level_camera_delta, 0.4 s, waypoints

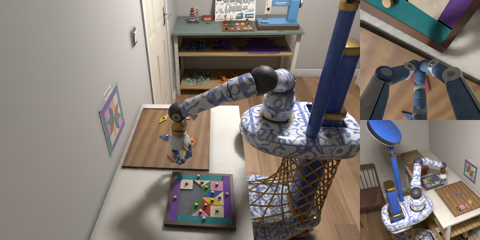R -36 855 884, 0 100 0, -99 0 11, 0, tips 0 -8 147, 6 3 148, -7 4 147. Base. Camera 1717, -3 59 81, 100 5 0

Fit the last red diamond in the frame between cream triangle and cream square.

R474502561500472500519t500491499i509505499m492505500 B500500500
